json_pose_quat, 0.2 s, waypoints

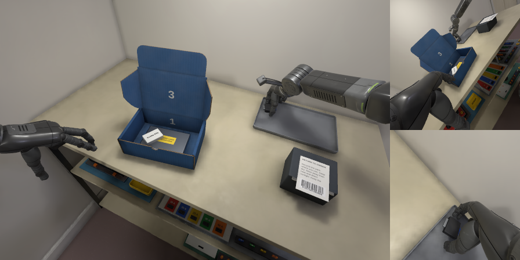R 645 -466 19, 0 0 -100, 92 -39 0, 64, tips 15 7 125, 24 86 126, 7 86 125, -10 40 66, -21 39 59. L 441 214 133, 6 -13 -99, -48 87 -14, 96, tips 15 12 123, 24 -106 124, 7 -107 125, -10 -40 66, -22 -39 60. Base. Head -13 42. Camera 120 -19 525, 66 -16 -73, -22 -98 2
{"right": {"position": [0.645, -0.466, 0.019], "rotation": [0.001, 0.832, 0.554, -0.001], "gripper": 0.064, "thumb": [0.015, 0.007, 0.125], "index": [0.024, 0.086, 0.126], "middle": [0.007, 0.086, 0.125], "ring": [-0.010, 0.040, 0.066], "little": [-0.021, 0.039, 0.059]}, "left": {"position": [0.441, 0.214, 0.133], "rotation": [0.012, -0.250, 0.966, -0.068], "gripper": 0.096, "thumb": [0.015, 0.012, 0.123], "index": [0.024, -0.106, 0.124], "middle": [0.007, -0.107, 0.125], "ring": [-0.010, -0.040, 0.066], "little": [-0.022, -0.039, 0.060]}, "base": [0.000, 0.000, 0.000], "head": [-0.221, 0.727]}

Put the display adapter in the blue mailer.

{"right": {"position": [0.645, -0.465, 0.018], "gripper": 0.063, "thumb": [0.015, 0.009, 0.125], "index": [0.024, 0.084, 0.126], "middle": [0.006, 0.084, 0.125]}, "left": {"rotation": [0.012, -0.250, 0.966, -0.069], "thumb": [0.016, 0.011, 0.123], "index": [0.024, -0.107, 0.124], "ring": [-0.010, -0.041, 0.066], "little": [-0.022, -0.039, 0.059]}}
